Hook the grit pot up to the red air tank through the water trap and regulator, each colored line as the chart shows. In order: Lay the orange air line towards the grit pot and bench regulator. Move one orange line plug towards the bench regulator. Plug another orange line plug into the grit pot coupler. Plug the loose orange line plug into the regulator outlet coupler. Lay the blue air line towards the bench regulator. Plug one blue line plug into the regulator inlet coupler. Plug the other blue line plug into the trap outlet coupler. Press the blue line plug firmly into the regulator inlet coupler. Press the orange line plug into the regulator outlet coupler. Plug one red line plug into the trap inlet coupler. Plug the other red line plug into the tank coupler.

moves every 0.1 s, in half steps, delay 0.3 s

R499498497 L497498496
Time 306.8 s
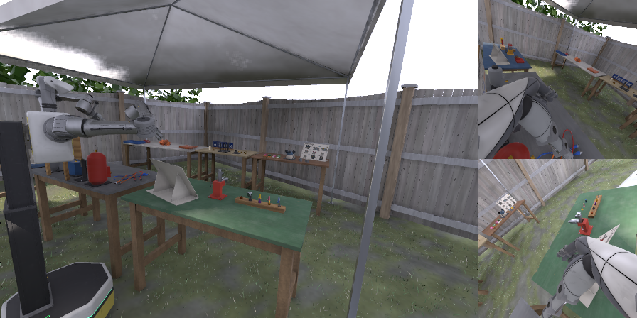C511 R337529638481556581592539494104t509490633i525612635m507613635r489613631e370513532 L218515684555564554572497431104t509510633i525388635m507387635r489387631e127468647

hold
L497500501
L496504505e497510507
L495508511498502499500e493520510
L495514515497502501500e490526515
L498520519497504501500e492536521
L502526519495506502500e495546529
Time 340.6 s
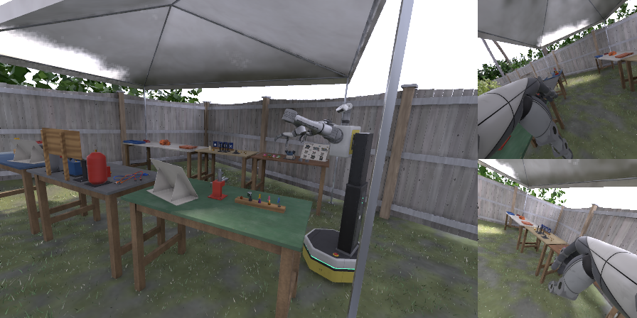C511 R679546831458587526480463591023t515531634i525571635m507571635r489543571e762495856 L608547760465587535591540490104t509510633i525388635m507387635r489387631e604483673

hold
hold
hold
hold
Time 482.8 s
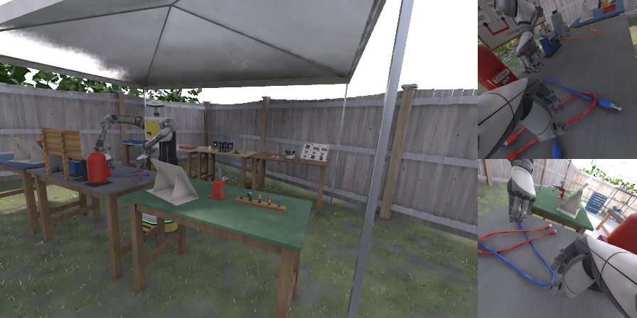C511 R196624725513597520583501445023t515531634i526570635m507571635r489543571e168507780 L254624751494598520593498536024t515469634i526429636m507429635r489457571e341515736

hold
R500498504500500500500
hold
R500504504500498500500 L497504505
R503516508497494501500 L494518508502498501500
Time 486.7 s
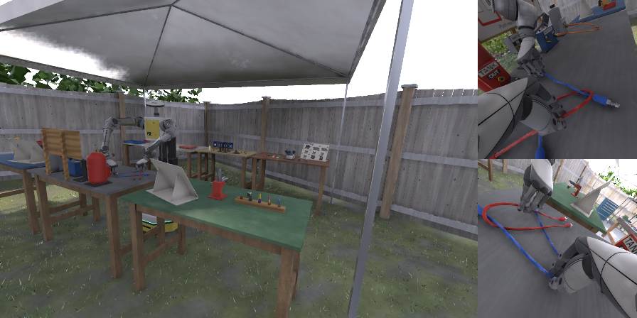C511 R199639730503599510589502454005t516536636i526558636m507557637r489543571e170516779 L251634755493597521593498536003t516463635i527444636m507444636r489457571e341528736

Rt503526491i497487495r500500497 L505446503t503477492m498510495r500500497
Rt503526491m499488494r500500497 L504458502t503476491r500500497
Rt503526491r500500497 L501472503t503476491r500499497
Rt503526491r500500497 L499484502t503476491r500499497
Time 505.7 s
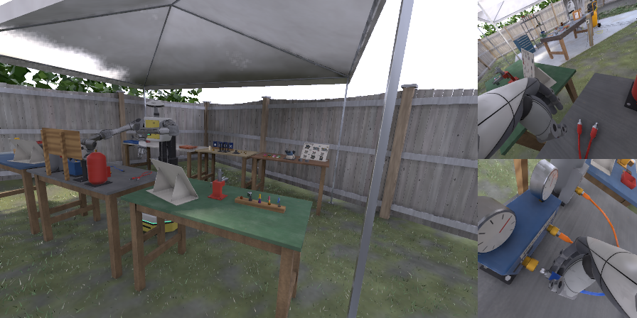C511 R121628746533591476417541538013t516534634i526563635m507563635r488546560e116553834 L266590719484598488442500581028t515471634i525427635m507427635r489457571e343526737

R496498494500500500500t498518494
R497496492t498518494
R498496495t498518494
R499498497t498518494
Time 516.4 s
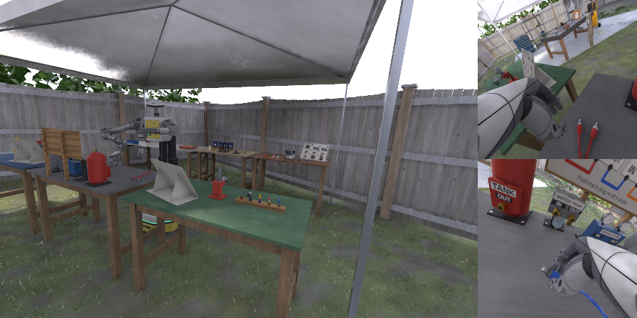C511 R182623758516598491432504427012t516537634i526565635m507566635r489545561e119549825 L266590718484598488442500581028t515471634i525427635m507427635r489457571e343526737

R464476450499538497500t502526490
R468478456500538496500t502526490
R472482466503536495500t502525490
R477486478503536493500t502525490
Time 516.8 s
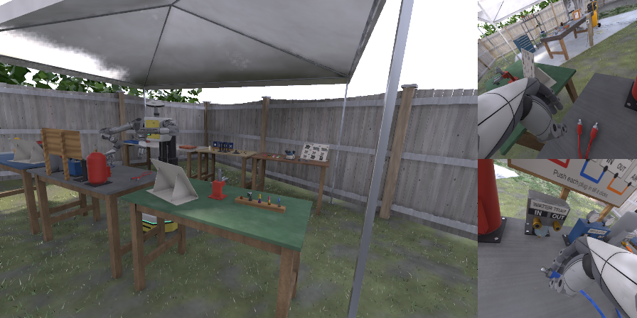C511 R174618745515598485414506449012t516537634i526565635m507566635r489547560e122549820 L266590718484598488442500581028t515471634i525427635m507427635r489457571e343526737

R480488486504536491500t502525490
R483490494506534487500t502525490
R487492500507534486500t502525490
R488494506507534486500t502525490
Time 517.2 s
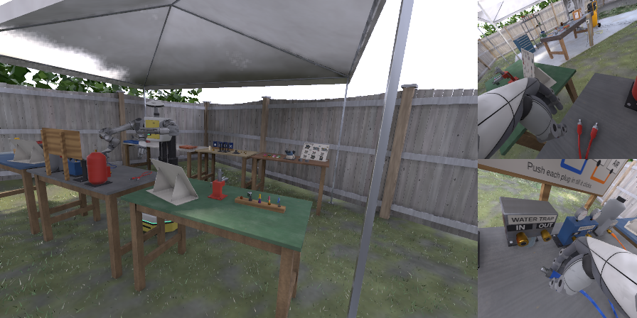C511 R169615738516597483404512475012t516537634i526565635m507566635r489547560e126548815 L266590718484598488442500581028t515471634i525427635m507427635r489457571e343526737

R488496506505534485500t501518493i498489496m499492496
R487494505505532485500t500517494e507518503
R487494505503532484500t500517494i498490496
R488496503502534483500t500518494
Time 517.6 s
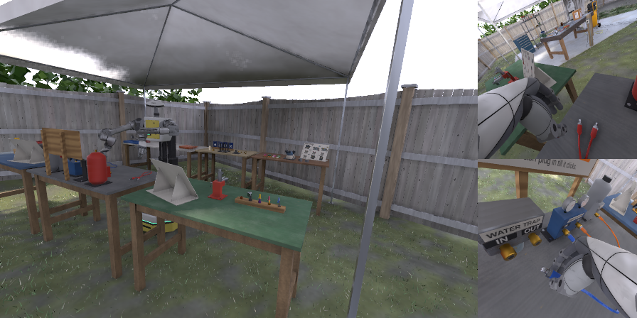C511 R166614737523596483403523501012t516537634i526565635m507566635r489547560e127550814 L266590718484598488442500581028t515471634i525427635m507427635r489457571e343526737

R485496499502532483500t500518494i498490497
R480496486501528485500t500518494
R479496474501522489500t500518494
R483496472500512496500t500518494
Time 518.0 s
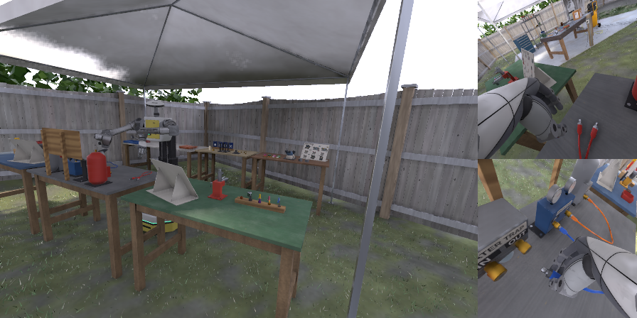C511 R163613737530593478410535526013t516537634i526565635m507566635r489547560e128553816 L266590718484598488442500581028t515471634i525427635m507427635r489457571e343526737

R487496476t501519493
R494496486498500499500t500518494m500492497
Rt500518494
R499498502t500518494
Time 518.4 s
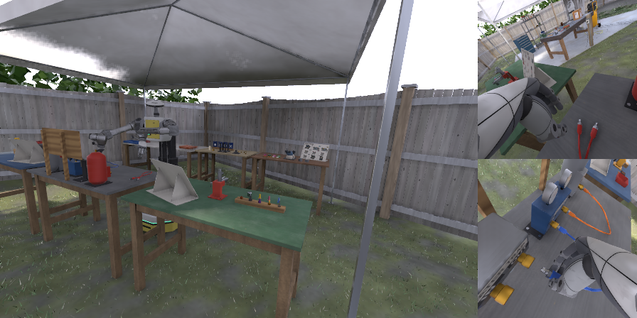C511 R159612732533591475416540537013t516536634i526565635m507566635r489547560e130553814 L266590718484598488442500581028t515471634i525427635m507427635r489457571e343526737

Rt500519493i498489496m499491496
Rt501522492i497488495m499490495
Rt501524491i497487495m499488495
Rt501526490i497486495
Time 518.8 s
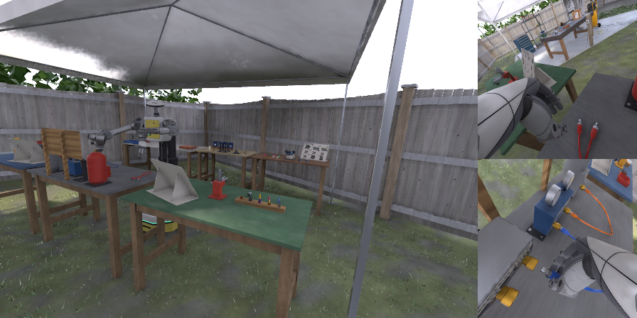C511 R159612730533591474417541537013t516537634i526565635m507566635r489547560e130553813 L266590719484598488442500581028t515471634i525427635m507427635r489457571e343526737

R499496497505504498500t501526490i498486495m499488495
R498496495509506495500t501526490
R498496490509506495500t501522491i498487495m499490495
R496496489506506496500t500517494i498490496m499492496
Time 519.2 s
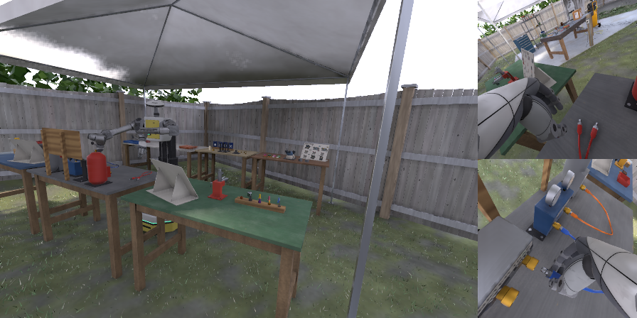C511 R159612730533591475417541537012t516537634i525565635m507566635r489547560e130553813 L266590718484598488442500581028t515471634i525427635m507427635r489457571e343526737

R495496491t500517494
R495498493t500518494
R495498493t500518494i499490497
R495498493t500518494
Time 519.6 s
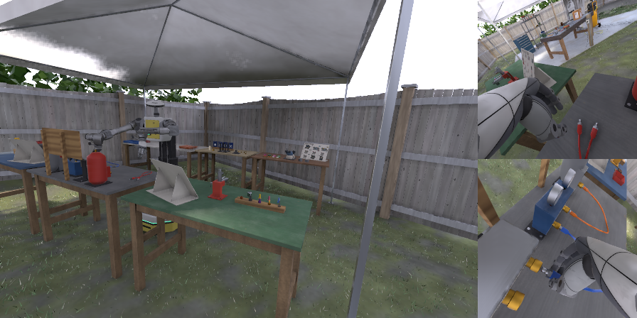C511 R158612728535591479420541543013t516537634i525565635m506566635r489547560e133552809 L266590718484598488442500581028t515471634i525427635m507427635r489457571e343526737

Rt500518494
Rt500521493i498489496m500491496
Rt500523491i498488495m500489495
Rt501526490i497486495m500488495
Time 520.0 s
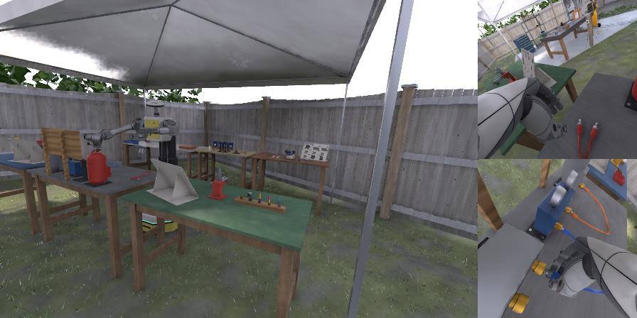C511 R157612726535591479420541543013t516536634i526565635m506566635r489547560e134551808 L266590719484598488442500581028t515471634i525427635m507427635r489457571e343526737

R498498499t501526490
R496498494499500502500t501526490
R493498488499498502500t501526490
R490500484t500526490
R491500482t500526490
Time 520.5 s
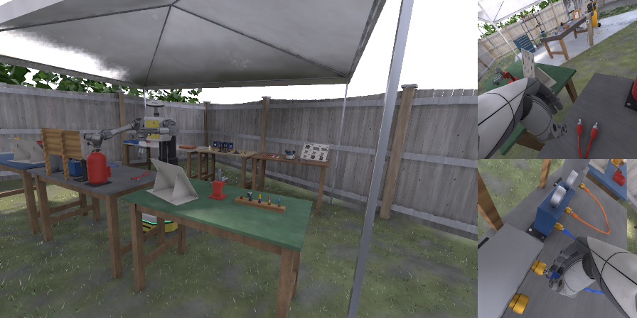C511 R157612726535591479420541543012t516537634i525564635m507566635r489547560e134551808 L266590718484598488442500581028t515471634i525427635m507427635r489457571e343526737

R490498480497500501500t500526490
R491498482t503527489i499487495m499489495
R492498485t503527489
R494498488t503527489
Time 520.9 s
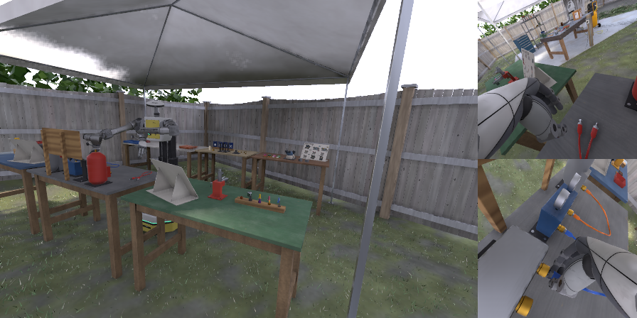C511 R156612724535591479419540542012t516536634i525564635m507565635r489547560e136550806 L266590719484598488442500581028t515471634i525427635m507427635r489457571e343526737

R498498495t503527489
R500498500t503527489
R500498504t503527489
R503498508t503527489
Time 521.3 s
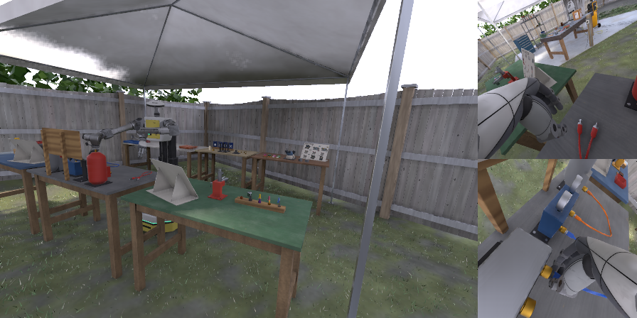C511 R156612722535592479419540542012t516536634i525564635m507565635r489547560e137549805 L266590719484598488442500581028t515471634i525427635m507427635r489457571e343526737

Rt503527489
Rt503527489
Rt503527489
Rt503527489
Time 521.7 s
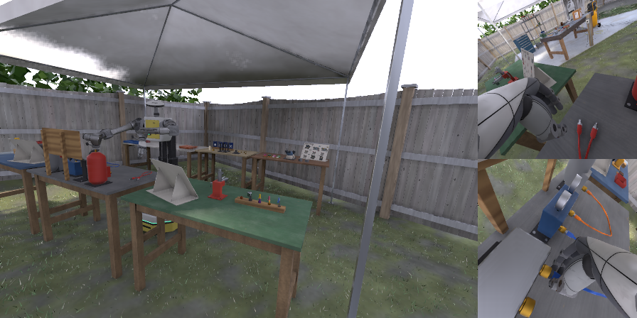C511 R156612723534591478419540542012t516537634i526564635m507565635r489547560e135550806 L266590718484598488442500581028t515471634i525427635m507427635r489457571e343526737

Rt502520492i498490496m499491496
Rt501507498i499497499m500497499
R501500503t500499500i500501500m500501500
hold
R500496504i500501500m500501500
R496480513t500499500
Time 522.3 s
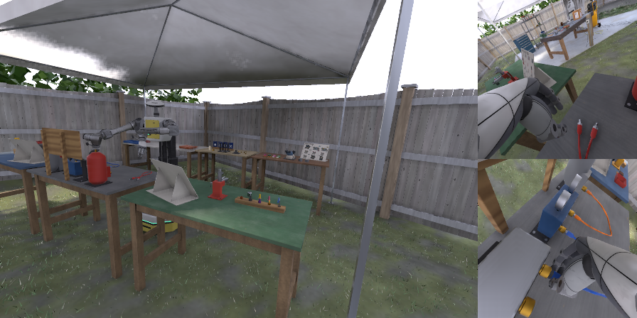C511 R156612723534591478419540542013t516536634i526565635m507566635r489547560e135550806 L266590718484598488442500581028t515471634i525427635m507427635r489457571e344526737

R490462526t500498500i500503500m500503500
R475450539t499494500i500505500m500505500r500498503e466490528
R458452546498500499500t499495500i500505500r500497507
R439480548497500501500m499502500r500497507
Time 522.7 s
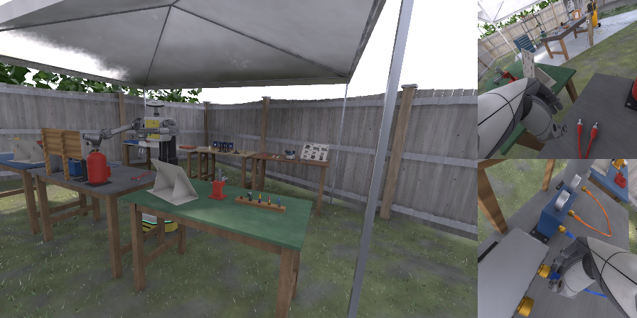C511 R156611724534591478419540542016t516535634i526566635m507568635r489547560e134549807 L266590718484598488442500581028t515471634i525427635m507427635r489457571e344526737

R425512544497498501500r500499506
R423528540497498501500r500500504
R423532540496498503500r500500503
R425532541496498503500
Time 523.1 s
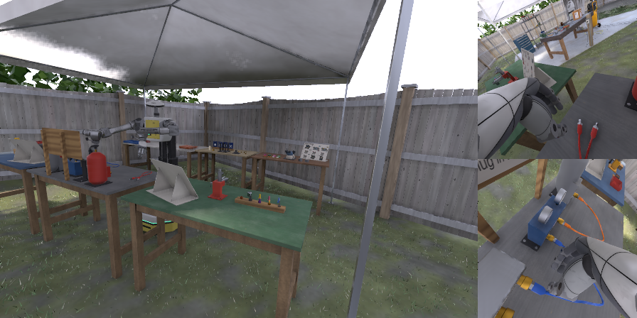C511 R147603732534591477418541541026t515529634i526571635m507572635r489544566e125547816 L266590719484598488442500581028t515471634i525427635m507427635r489457571e344526737

R425534540495500502500
R431540533495500502500e485520544
R440548522
R467558500497500501500
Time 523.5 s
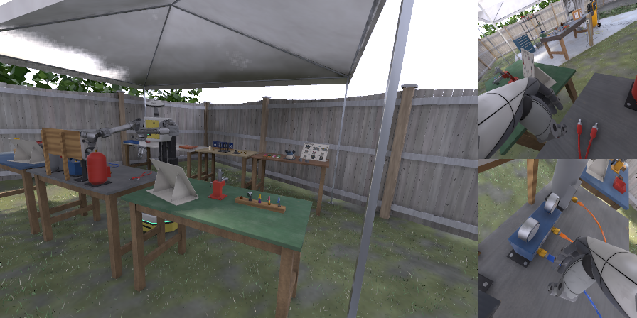C511 R130610741533591475417540539027t515529634i526572635m506572635r489544571e117548828 L266590718484598488442500581028t515471634i525427635m507427635r489457571e344526737

R494562480
R507548477499500502500
R510528485
R508512493
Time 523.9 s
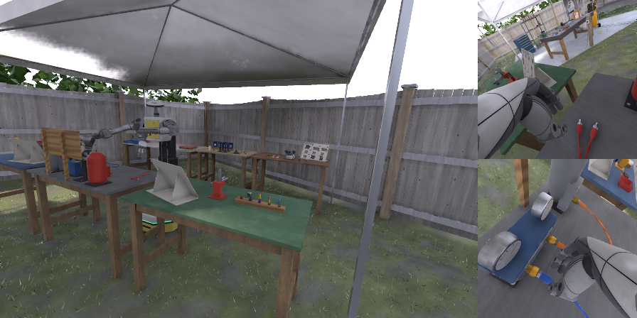C511 R118620745533591473417541538027t515529634i526572635m506572635r489544571e116552834 L266590719484598488442500581028t515471634i525427635m507427635r489457571e344526737

R503504499
R502500501
hold
hold
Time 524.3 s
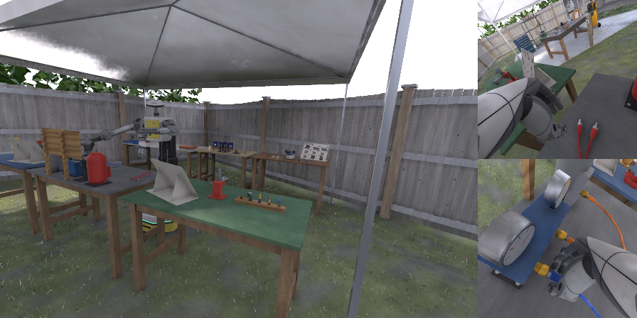C511 R119628741532591473417541537027t515529634i526572635m506572635r489544571e119555831 L266590718484598488442500581028t515471634i525427635m507427635r489457571e343526737

hold
hold
hold
R501496503
hold
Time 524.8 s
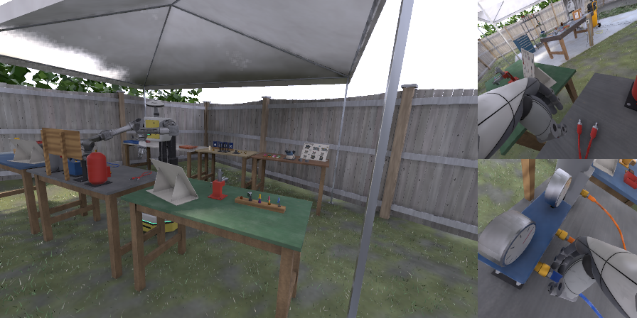C511 R119629740532591473417541537027t515529634i526572635m506572635r489544571e119555830 L266590718484598488442500581028t515471634i525427635m507427635r489457571e343526737

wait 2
Rt500503500i499497500m500497500
Rt501505500i499495500m500496500
Rm500496500
Rt501504500i500495500m500496500
Rt501503500i500495500m500496500
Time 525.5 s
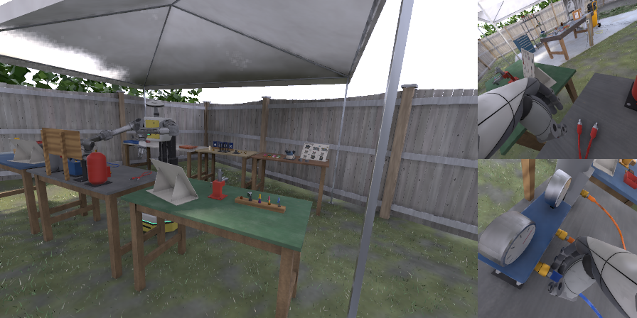C511 R119628740532591473417541537024t515530634i526570635m506571635r489544571e119555830 L266590718484598488442500581028t515471634i525427635m507427635r489457571e343526737

Rt501504500i501500500m500496500
Rt500499500i500499500m501500500
Rt501512497i499493498m500495498r500500499
Rt503524491i498486495m499489495r500500497
Rt504533485i497482493m499485492
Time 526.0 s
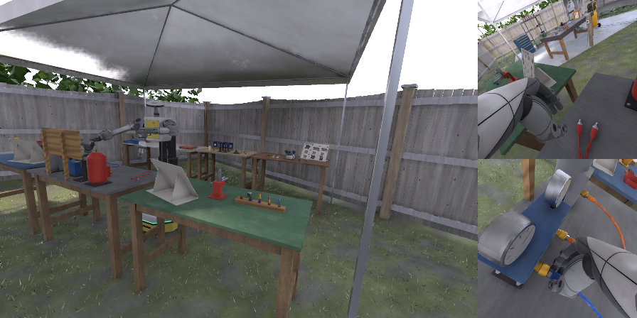C511 R119628741532591473417541538016t516534635i526566636m507566636r489544571e119555830 L266590719484598488442500581028t515471634i525427635m507427635r489457571e343526737

Rt504532486r500500497
Rt504532486i497482493m499485493r500500497
Rt503532486r500500497
R499498497t504532486r500500497
R498498495t504532486r500501497
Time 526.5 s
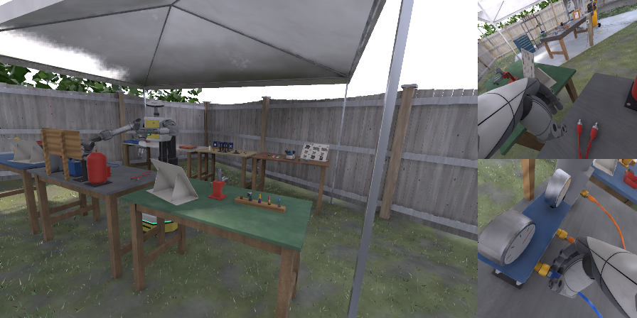C511 R119628741532591473417541538012t516537634i526565635m507565634r489544568e119555830 L266590718484598488442500581028t515471634i525427635m507427635r489457571e343526737

R499496493t504532485r500501497
R498496490t504532485
R496498489t504532485r500501498
R494498488t504532486
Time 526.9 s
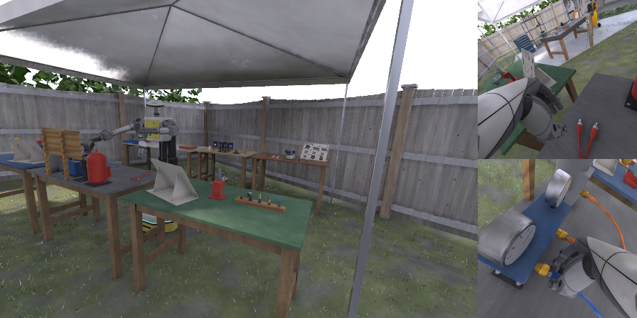C511 R119628740532591473417541538012t516536634i527564635m506564635r489544564e119555830 L266590719484598488442500581028t515471634i525427635m507427635r489457571e343526737

Rt504532486r500501499
R499496493t504533486r500501499
R499496497t504533486
R500496500t504533486
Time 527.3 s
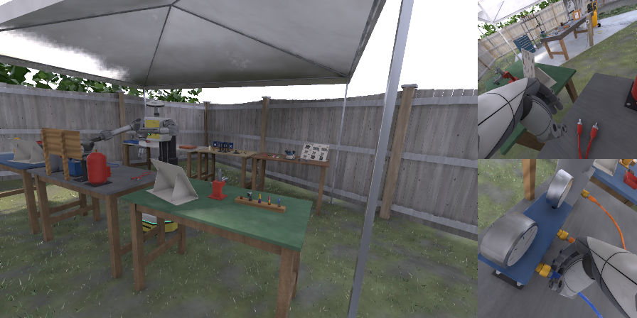C511 R119629740532591474417541538012t516536634i527564635m506564635r489545561e120555829 L266590719484598488442500581028t515471634i525427635m507427635r489457571e343526737

R502498501t504533486
R503498504t504533486
Rt504532486
Rt504532486m500486493
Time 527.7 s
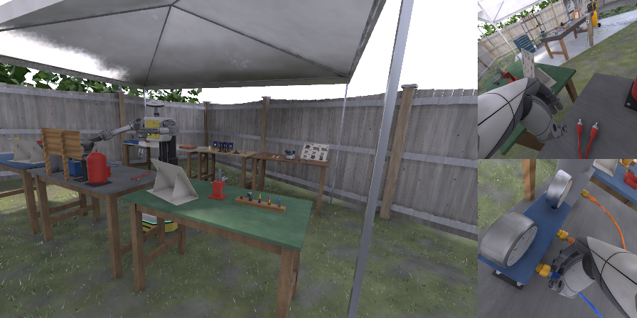C511 R119628740532591473417541538012t516536634i527564635m506564635r489546560e120555829 L266590718484598488442500581028t515471634i525427635m507427635r489457571e343526737

Rt504532486
Rt504532486
R502498501t502517494i497491497m499493497
Rt500499500i499500500m499500500
R501498498i500501500
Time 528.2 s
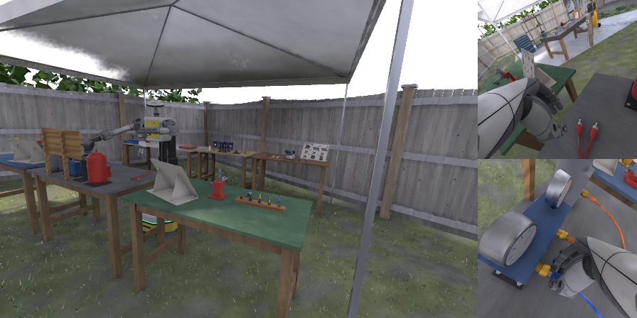C511 R119628740532591473417541538012t516536634i527564635m507564635r489546560e119555830 L266590718484598488442500581028t515471634i525427635m507427635r489457571e343526737

Rm500501500
R500490504t500500499i501501500
R497474516m500501500
R491458529t499496500i500504500m500504500r500500501
R482446538t499496501m500504500r500498505
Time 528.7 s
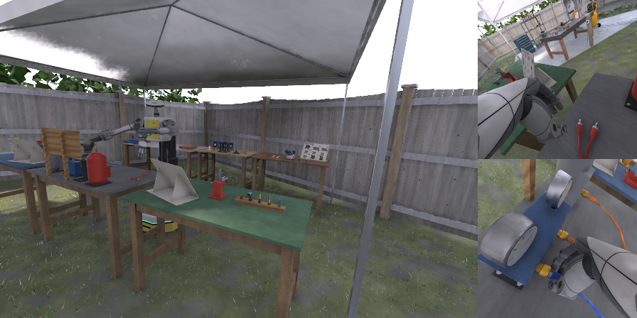C511 R119628740532591473417541538016t516534634i527566636m506566635r489546560e119555830 L266590719484598488442500581028t515471634i525427635m507427635r489457571e343526737

R468450542i499503500r500497507
R449464542500500500500r500497507
R436480540r500499506
R431492538e486494533
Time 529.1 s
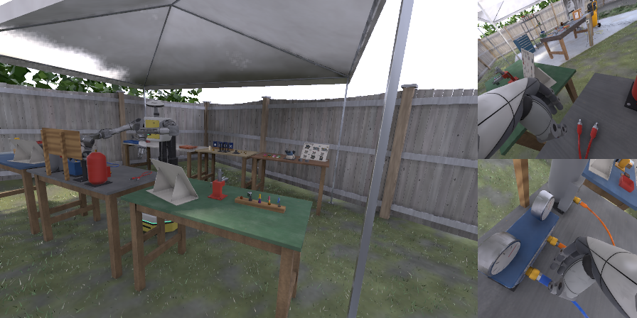C511 R116619746532591472417540537023t515531634i527570636m506570635r489545563e115551835 L266590719484598488442500581028t515471634i525427635m507427635r489457571e344526737

R434506530
R442526519r500500501
R462538501
R492548485
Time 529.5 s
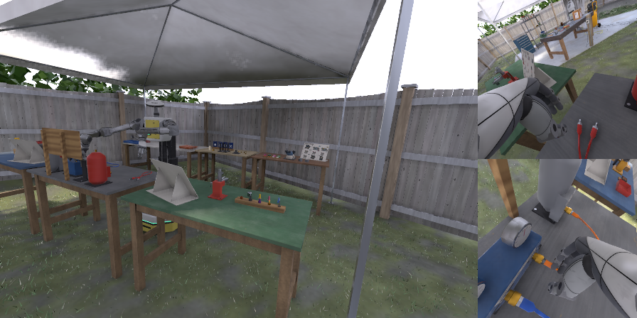C511 R102616754532591473417541537024t515530634i526570636m506571635r489543570e110547844 L266590719484598488442500581028t515471634i525427635m507427635r489457571e344526737

R508542479
R510528483
R507514490
R504506497
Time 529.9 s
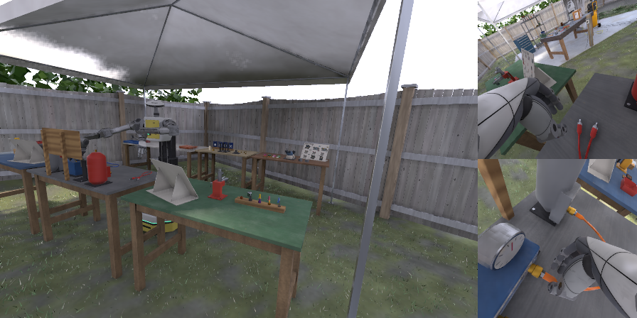C511 R096625753533591473417541537024t515530634i526570636m506571635r489543571e111550843 L266590719484598488442500581028t515471634i525427635m507427635r489457571e343526737

hold
hold
hold
hold
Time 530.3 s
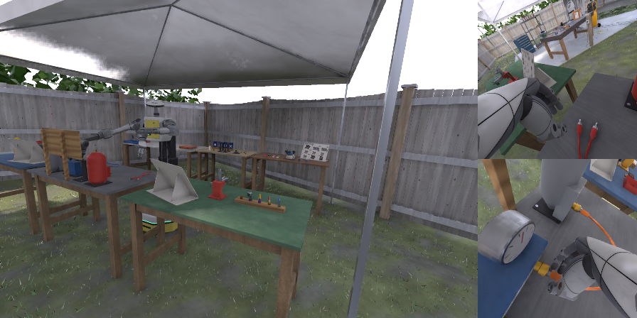C511 R097628751532591473417541537024t515530634i526570636m506571635r489543571e113552840 L266590719484598488442500581028t515471634i525427635m507427635r489457571e343526737

hold
R504498500
hold
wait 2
Rt501504500i499495500m500496500
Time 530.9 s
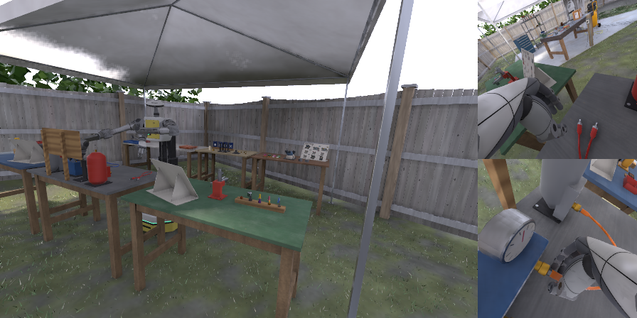C511 R097629751532591473417541537024t515530634i526570636m506571635r489543571e113552840 L266590719484598488442500581028t515471634i525427635m507427635r489457571e343526737

Rt501505500i499494500m500495500
Rt501505500i500494500m500495500
Rt501504500i500498500m500495500
Rt501504500i500499499m500494500
Rt501504500m500500499
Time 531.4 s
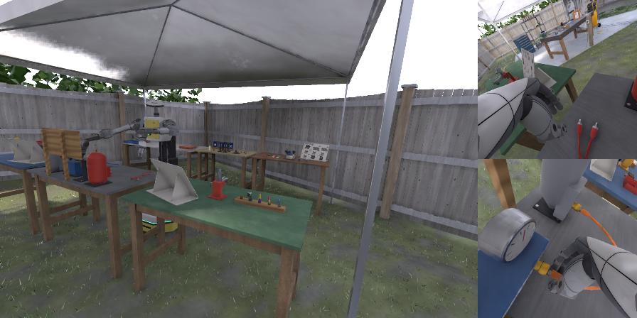C511 R097629751532591473417540537017t516534634i525566636m506567636r489543571e113552840 L266590719484598488442500581028t515471634i525427635m507427635r489457571e343526737

Rt500499500i500498499m500498499
Rt501511496i499492498m500492496r500500499
Rt502523491i498486496m499485494r500500497
Rt504532485i497482493m499482491
Rt503531486r500500497
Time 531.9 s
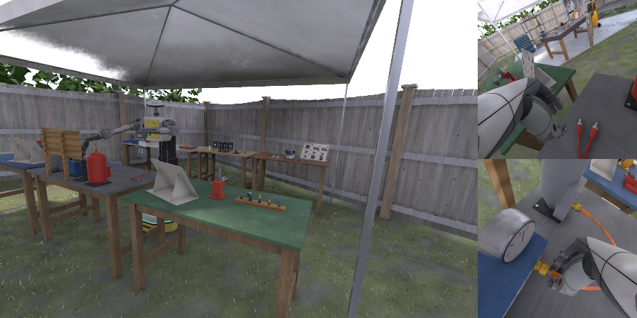C511 R097629751532591473417540537012t516537634i526566635m507565636r489543571e113552840 L266590719484598488442500581028t515471634i525427635m507427635r489457571e343526737

Rt503531486m499484492r500500497
Rt503530486r500500497
R499496497t503530486r500500497
R498496495t503530486r500501497
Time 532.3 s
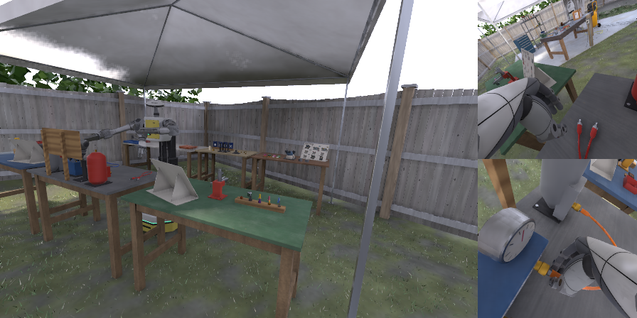C511 R097629751532591473417540538008t517539634i526563635m507563635r489543567e113552840 L266590719484598488442500581028t515471634i525427635m507427635r489457571e343526737

R499496493t503530486r500501497
R498496490t503531486
R496496489t503531486r500501498
R497494488t503531486
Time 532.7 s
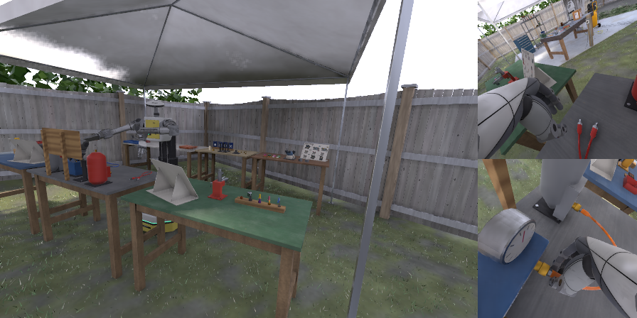C511 R097629751532591473417541538008t517539634i526563635m506563635r489544563e114552840 L266590719484598488442500581028t515471634i525427635m507427635r489457571e343526737

Rt503531486r500501499
R499496493t503531486r500502499
R500496496t503531486
R502496501t503531486
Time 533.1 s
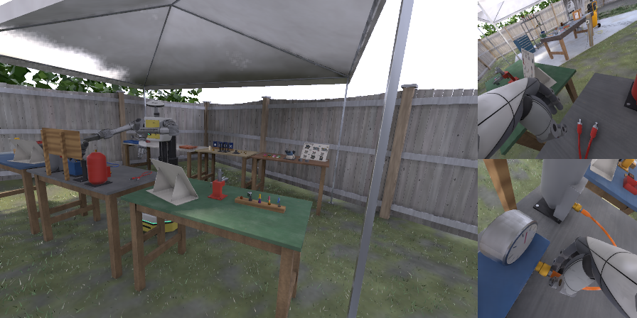C511 R097629750532591473417540538008t517539634i526563635m506563635r489545561e114552838 L266590719484598488442500581028t515471634i525427635m507427635r489457571e343526737

R503496504t503531486
R505496504t503531486
Rt503531486
Rt503530486
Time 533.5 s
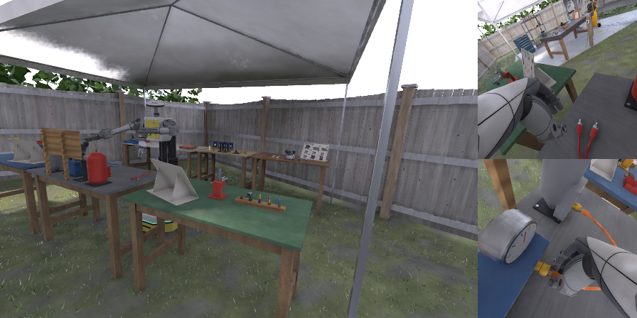C511 R097629751532591473417540538008t517539634i526563635m506563635r489547560e114552839 L266590719484598488442500581028t515471634i525427635m507427635r489457571e343526737

R504496502t503530486
Rt503530486
Rt501516494i498491497m500491496 L502502501500496500500t500499500
R502496501t500499500i500499500m500499500 L503510499501490498500t500494499i500503499m500503499r500500499e484502492
Ri500501500m500501500 L502522496502482496500t500499500i500501500m500501500r500499500e469504487
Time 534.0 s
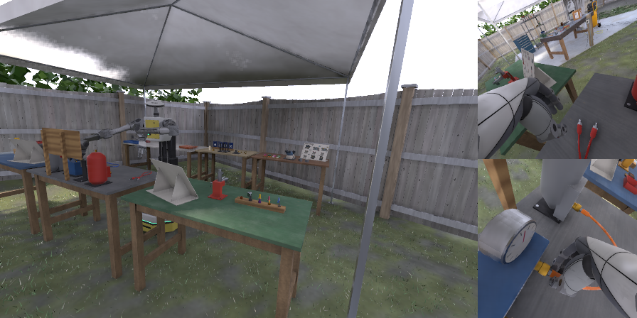C511 R097629751532591473417541537008t517539634i526564635m506563635r489547560e113552840 L266590718484598488442500581028t515471634i525427635m507427635r489457571e343526737

R503496499 L501532494504472497500t500497500i500502500m500502500r500500499e459508484
R500488504t500500499i500500499 L502538492503466499500t500491498i500505499m500504499r500500498e454508485
R497474516t500499500i500500499m500500499 L502540492503466499500t499500500i501500500m500501500r500500501e453510486
R489454532499500502500t499495500i500504500m500504499 L502540492504464497500t499504501m500499501r500500501e453512486
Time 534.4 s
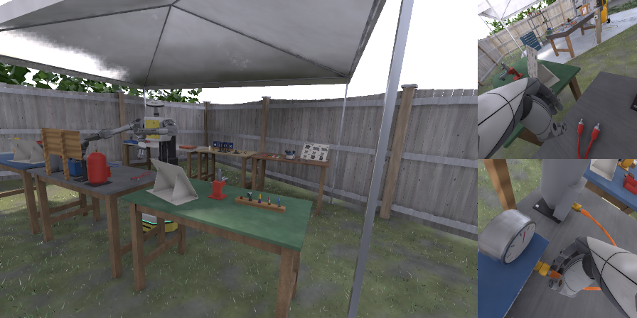C511 R097629751532591473417541537012t516537634i526566636m506565636r489547560e113552840 L266594718487598488434500575024t515469634i525428635m507429635r489456571e340527736

R479438548501498507500t499492500i500508500m500508499r500498505 L502540492504464497500i500497501e451510487
R469434560503496512500t499493500i499506500m500507500 L500540491505464498500e459508489
R458440569507494519500m501503500r500499506 L502540492504464500500e460510492
R450450571508492524500r500499506 L503540490504464500500e457510493
